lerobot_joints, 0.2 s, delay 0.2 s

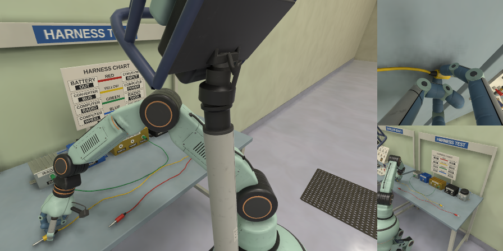R joints -41 33 89 25 35 -71, 399 474 12, 0 46 -89, -2 89 46, 19, tips 0 28 102, 12 1 142, -12 1 142. Torso joints 177. Base. Camera -201 460 638, 61 -64 -46, -71 -70 2
{"j1.pos": -40.6, "j2.pos": 33.0, "j3.pos": 88.6, "j4.pos": 25.0, "j5.pos": 34.8, "j6.pos": -70.9, "grip.pos": 14, "thumb_x.pos": 0.0, "thumb_y.pos": 28.0, "thumb_z.pos": 102.4, "index_x.pos": 12.3, "index_y.pos": 0.9, "index_z.pos": 142.0, "middle_x.pos": -12.4, "middle_y.pos": 1.1, "middle_z.pos": 141.7, "t1.pos": 177.2, "forward.pos": 0.0, "left.pos": 0.0, "turn_left.pos": 0.0}

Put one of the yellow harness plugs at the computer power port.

{"j1.pos": -39.9, "j2.pos": 30.7, "j3.pos": 89.0, "j4.pos": 24.2, "j5.pos": 36.7, "j6.pos": -70.1, "grip.pos": 3, "thumb_x.pos": 0.0, "thumb_y.pos": 28.0, "thumb_z.pos": 101.4, "index_x.pos": -8.7, "index_y.pos": -0.1, "index_z.pos": 130.0, "middle_x.pos": 8.6, "middle_y.pos": 0.1, "middle_z.pos": 129.7, "t1.pos": 177.2, "forward.pos": 0.1, "left.pos": 0.0, "turn_left.pos": 0.0}
